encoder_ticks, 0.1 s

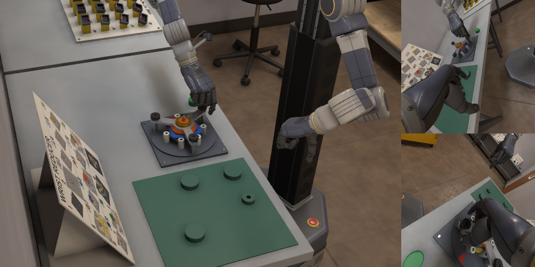R joints 39 60 -95 98 80 -58 -35, 387 -5 78, -1 -1 -100, -1 100 -1, 40, tips 15 9 124, 15 84 125, 6 43 74, -10 40 64, -22 40 58. L joints 76 40 -48 92 73 -114 -77, 376 356 132, 0 0 -100, -26 97 0, 50, tips 15 -2 125, 15 -90 125, 6 -44 74, -10 -41 66, -21 -39 60. Torso joints 661. Base. Camera 1349 1070 1125, -52 -58 -63, -77 64 4
2489,2730,964,3165,2958,1384,1645,40,15,9,124,15,84,125,6,43,74,-10,40,64,-22,40,58,2914,2503,1504,3091,2884,753,1176,50,15,-2,125,15,-90,125,6,-44,74,-10,-41,66,-21,-39,60,661,0,0,2048

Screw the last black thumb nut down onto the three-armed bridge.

2513,2730,961,3171,2966,1378,1626,40,15,9,124,15,84,125,6,43,74,-10,40,66,-21,40,58,2914,2503,1504,3091,2884,753,1176,50,15,-2,125,15,-90,125,7,-44,74,-10,-41,66,-22,-39,59,661,0,0,2048
